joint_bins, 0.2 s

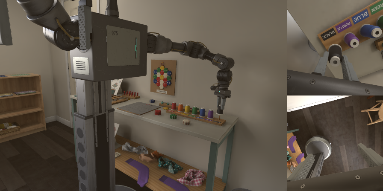R joints -18 134 22 108 -73 38 130, 427 -467 1249, 0 0 -100, 0 -100 0, 110. L joints 84 71 -106 83 -69 1 -30, 440 593 909, 0 0 -100, -74 67 0, 32. Torso joints 818. Base. Camera 721 -604 1226, -60 77 -22, 79 62 2

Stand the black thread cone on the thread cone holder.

128 128 128 128 128 128 128 255 126 127 128 127 130 128 128 58 128 128 128 128
